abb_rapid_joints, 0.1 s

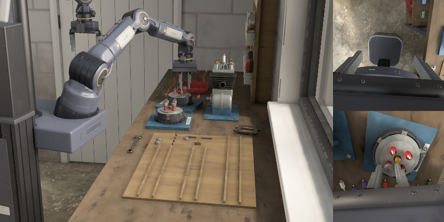R joints 2 63 -42 46 20 71 139, 630 -392 97, 0 0 -100, -26 97 0, 27. L joints -46 28 -6 93 -13 74 46, 377 -20 291, 0 0 -100, 0 -100 0, 110. Torso joints 532. Base. Camera -1390 -1011 668, 90 31 -31, 33 -94 0
T_ROB_R: MoveAbsJ [1.5,63.4,-42.3,45.6,19.6,71.1,138.8], vmax, fine, tool0;
T_ROB_R: g_MoveTo 26.8;
T_ROB_L: MoveAbsJ [-46.5,27.6,-5.7,92.7,-12.9,73.6,46.3], vmax, fine, tool0;
T_ROB_L: g_MoveTo 110.0;
Set_torso [532.2];
Set_base [0.0,0.0,0.0];

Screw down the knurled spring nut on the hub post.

T_ROB_R: MoveAbsJ [1.5,63.4,-42.4,45.6,19.6,71.1,138.9], vmax, fine, tool0;
T_ROB_R: g_MoveTo 32.7;
Set_base [-0.1,-0.1,0.0];
